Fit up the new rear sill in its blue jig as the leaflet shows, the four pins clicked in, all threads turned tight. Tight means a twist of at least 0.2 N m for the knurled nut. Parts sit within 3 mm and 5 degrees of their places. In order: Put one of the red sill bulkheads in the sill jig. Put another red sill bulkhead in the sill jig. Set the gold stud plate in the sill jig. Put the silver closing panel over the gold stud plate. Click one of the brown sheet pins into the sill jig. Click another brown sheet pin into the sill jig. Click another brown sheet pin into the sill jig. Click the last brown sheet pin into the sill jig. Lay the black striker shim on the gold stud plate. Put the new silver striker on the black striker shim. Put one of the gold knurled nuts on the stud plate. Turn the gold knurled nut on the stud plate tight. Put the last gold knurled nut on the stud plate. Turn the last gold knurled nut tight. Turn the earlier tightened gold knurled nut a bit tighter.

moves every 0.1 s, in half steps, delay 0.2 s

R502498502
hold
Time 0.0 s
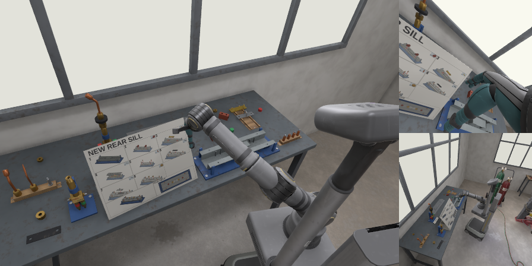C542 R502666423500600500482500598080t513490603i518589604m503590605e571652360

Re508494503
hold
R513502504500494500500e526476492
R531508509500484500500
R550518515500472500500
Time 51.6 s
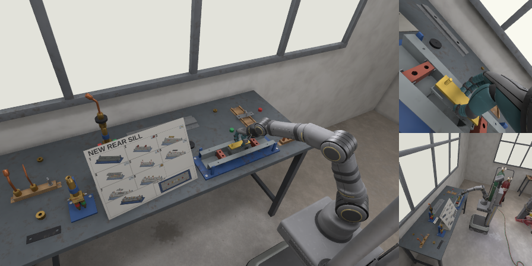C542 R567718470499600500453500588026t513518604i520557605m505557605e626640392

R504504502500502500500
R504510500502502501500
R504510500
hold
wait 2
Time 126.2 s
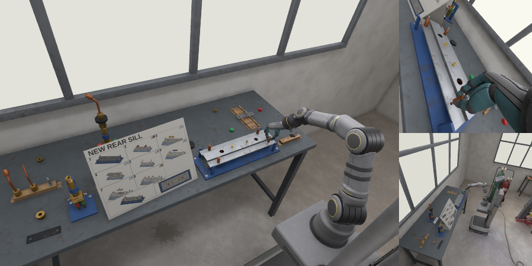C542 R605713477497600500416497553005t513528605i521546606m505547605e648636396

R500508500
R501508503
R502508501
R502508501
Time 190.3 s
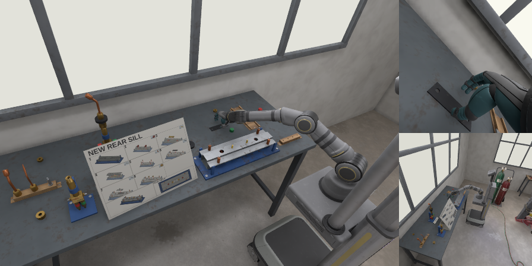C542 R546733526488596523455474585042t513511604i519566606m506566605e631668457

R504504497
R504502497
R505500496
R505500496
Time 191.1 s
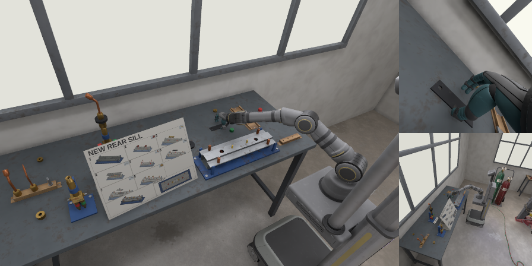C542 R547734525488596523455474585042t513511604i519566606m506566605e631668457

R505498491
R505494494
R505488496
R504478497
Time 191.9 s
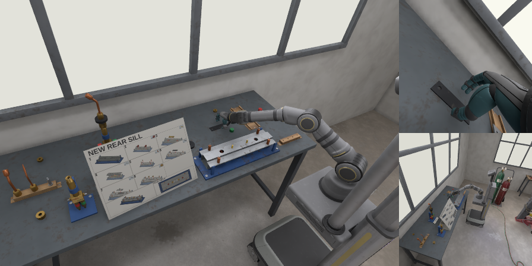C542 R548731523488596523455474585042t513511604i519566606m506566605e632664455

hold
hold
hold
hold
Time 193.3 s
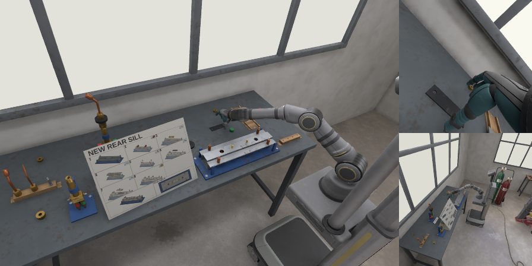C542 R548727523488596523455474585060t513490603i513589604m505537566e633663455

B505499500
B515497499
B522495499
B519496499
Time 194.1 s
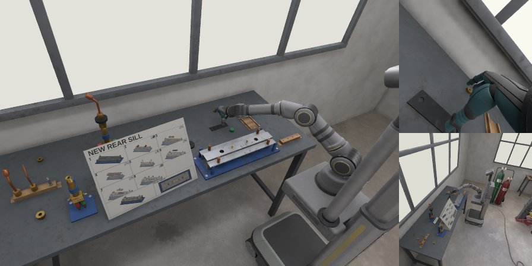C542 R546728531488597523455474585060t513490603i513589604m505537562e631663463

hold
hold
R502504492488500494500t500502501i500493502
R502510483473498486500t500507501i500488496
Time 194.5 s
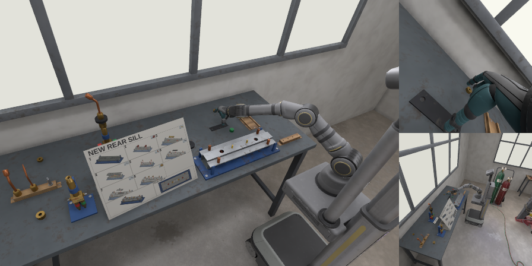C542 R546727531488596523455474585060t513490603i513589604m505537562e631663462

R502514479464496479500t500510498i500484490
R503516477461496480500t500512494i500487487
R503522481470496484500i500492490
R503528486i500497495
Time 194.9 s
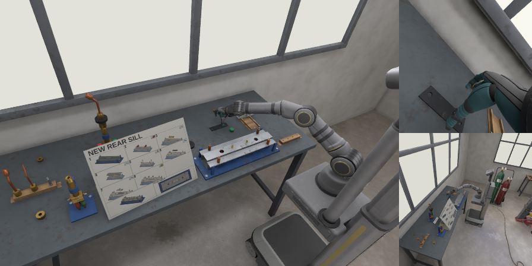C542 R546729528495599511453488588046t512496603i513573599m505537562e631666465

R504522493t497498492i500498498
hold
Rt499499487i500499500
Rt499501493
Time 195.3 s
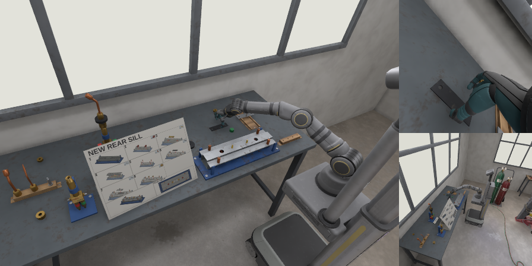C542 R547733525500600500452500587032t514508602i513568591m505537562e630671467

Rt500504495
Rt500504497
R502502501t500503500i500497500
R502506501t500499500i500499500
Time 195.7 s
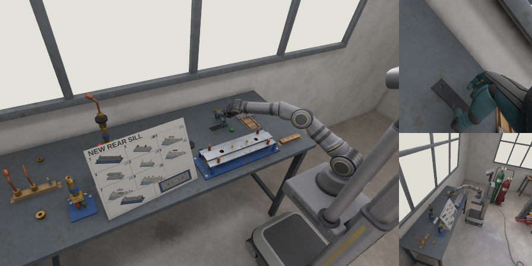C542 R547733525500600500452500587030t513509592i513567591m505537562e630671467

R500510500t500501499i500501500
R500512500t500501499
R500512500
R502514501
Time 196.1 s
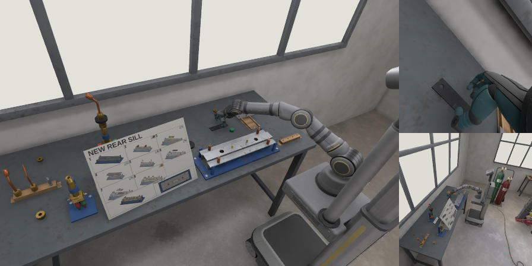C542 R547734525500600500451500587028t513511591i513566591m505537562e630671467

R502514501
R502514501
R500512500
R500512500
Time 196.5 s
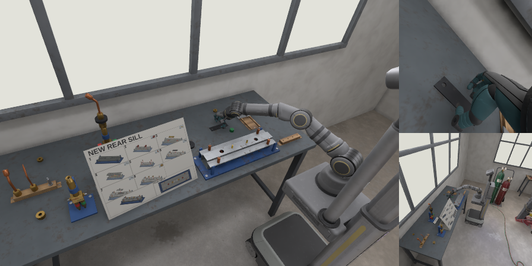C542 R547737525500600500452500587028t513512590i513567591m505537562e630672467

R500512500
R502510501
R502508501
R502506501
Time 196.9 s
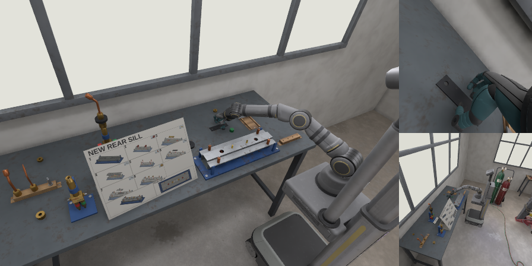C542 R546739525500600500452500587028t513512590i513567591m505537562e629673467

R502506501
R502506501
hold
R500506500
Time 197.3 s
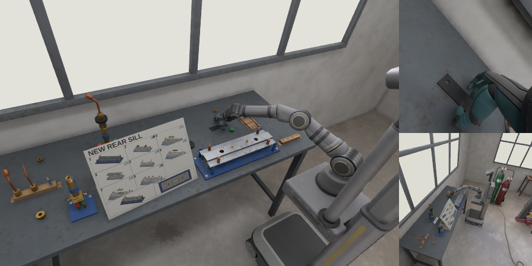C542 R546740525500600500452500587028t513512590i513567591m505537562e629674468

hold
R502498501
Rt501500500
hold
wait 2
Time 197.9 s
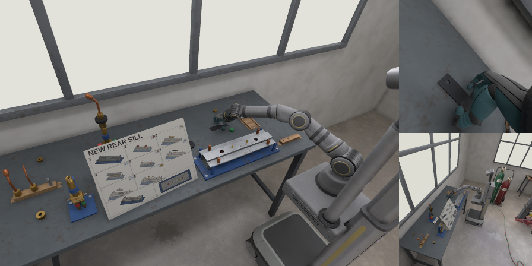C542 R546740525500600500452500587028t513512590i513568591m505537562e629674468

hold
R500500500t500504500i500496500
Rt500505500i500495500
hold
Ri500495500
Ri501495500
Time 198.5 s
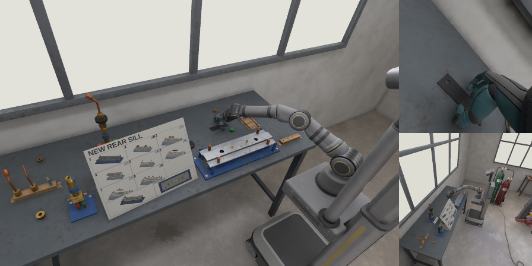C542 R546740525500600500452500587023t513515590i513564591m505537562e629674468

Rt501501500
R502500501t500496500i501496500
Rt500496500i500496500
Ri500496501
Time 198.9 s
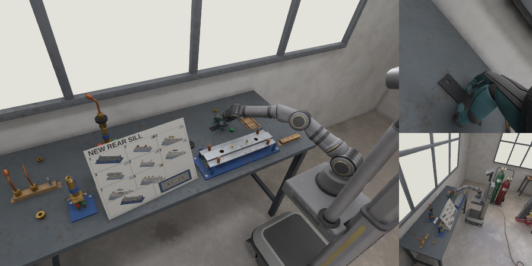C542 R546740525500600500452500587018t514517590i514559591m505537562e629674468

Ri500496500
R503502499i501495500
Ri501495500
Rt500501500i500499500
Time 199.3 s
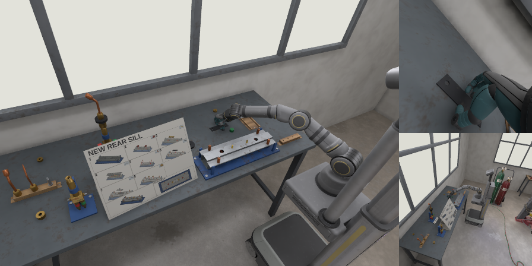C542 R546740525500600500452500587020t513513590i515555591m505537562e629674468

Rt500504500i500499499m500500499
R500500500i500498499m500500497
Rt500505499i500496498
R502502501t500503499m500500497
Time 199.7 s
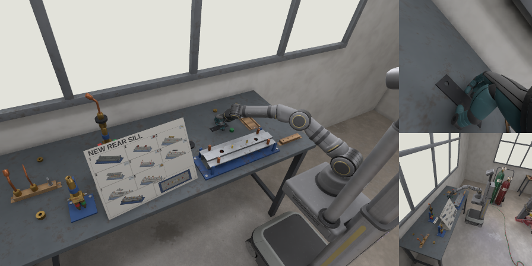C542 R547740525500600500452500587019t513514591i515554591m505537562e629674468

R502502501i501495498m500500497
hold
hold
Rm500500498
hold
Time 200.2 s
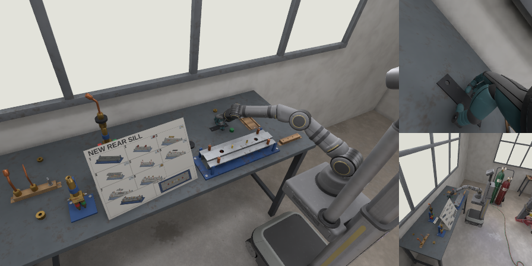C542 R547740525500600500452500587018t514515591i515555592m505537557e629674468

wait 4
R502480496
R503456490
R506434463
R511424431499502502500t499503499i501493498m500501499
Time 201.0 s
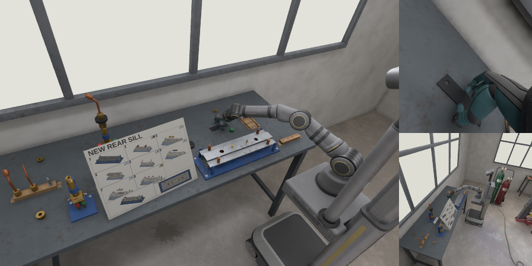C542 R547739525500600500452500587018t514515591i515555592m505537556e629674467

R513422401497502501500
R518424383497504501500m500500498
R527430374
R536436370
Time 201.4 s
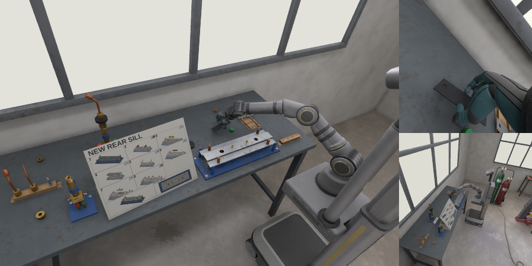C542 R548728514499600500452500588018t514516592i515555592m505538555e632662463

R549442370498502499500
R559450373
R566458381
R569466392
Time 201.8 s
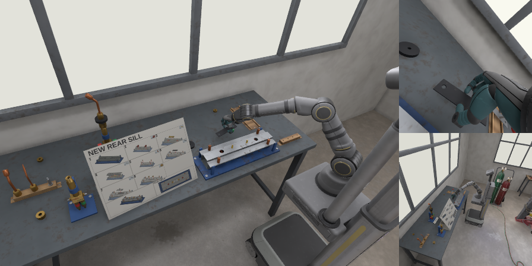C542 R553718494499600499453500588018t514516592i515555593m505537554e639647453

R564472407
R554480422
R540496444
R525510465
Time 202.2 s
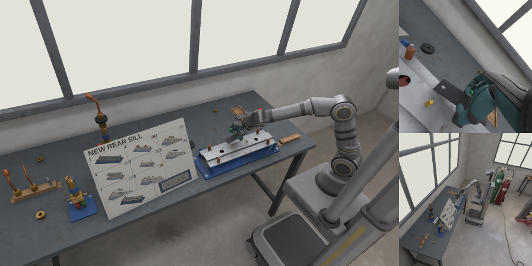C542 R563713476499600499454500589018t514516592i515555593m505537554e649637442

R514514482
R505510494
hold
Ri501494497m500501499
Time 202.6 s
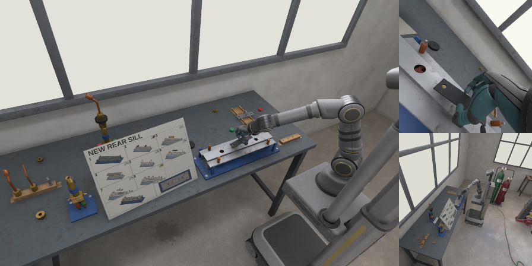C542 R567714470499600499454501589018t514516592i515555593m505537554e653634437

hold
hold
R502500505494500512500
R501502507490502524500
R503502508486502536500
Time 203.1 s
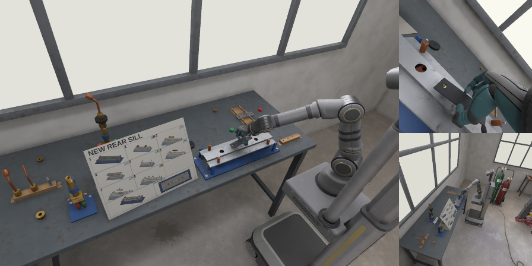C542 R567714470499600499454501589018t514516592i515555592m505538553e653634437

R503502508485504537500
R503502506488502528500
hold
hold
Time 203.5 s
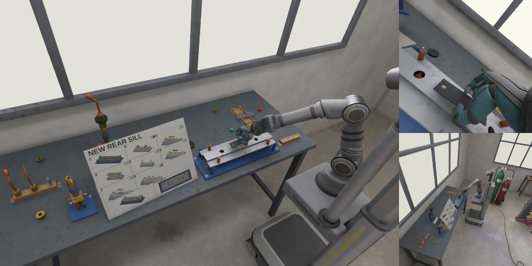C542 R567715471482598492455499589018t513516592i515555592m505538553e657633436

hold
hold
R502498501499500502500
R502502501496500507500
R502506501492502512500
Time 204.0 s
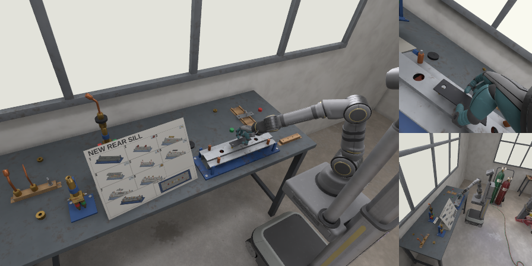C542 R567715471478597490455499589018t513516592i515555592m505538553e658633435

R502510501492500512500
R502512501
R502514501
R500514500
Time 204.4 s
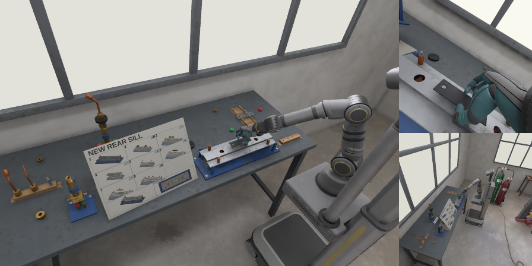C542 R567716471473596487455500590018t513516592i515555592m505538553e659632435

R501514503
R501514503
R501512503
R502508501
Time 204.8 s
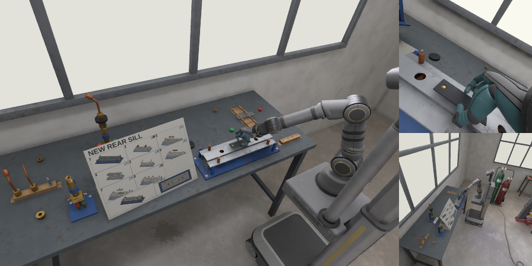C542 R567718471472595486455500589018t513516592i515555592m505538553e658633436

R502506501
R502506501
hold
R500506500
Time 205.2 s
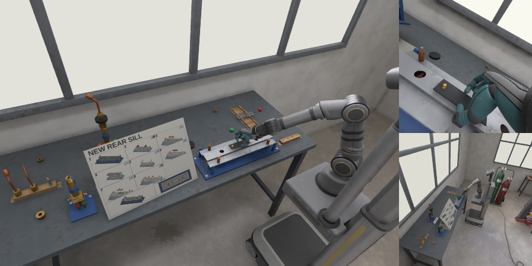C542 R567720471472595486455500589018t513516592i515555592m505538553e657633436

hold
R502506501
hold
hold
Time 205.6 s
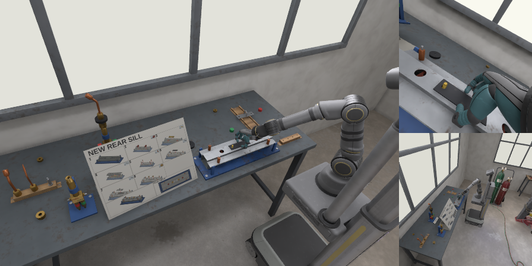C542 R567721471472595486455500589018t513516592i515555592m505538553e656633437

hold
R501498503
hold
hold
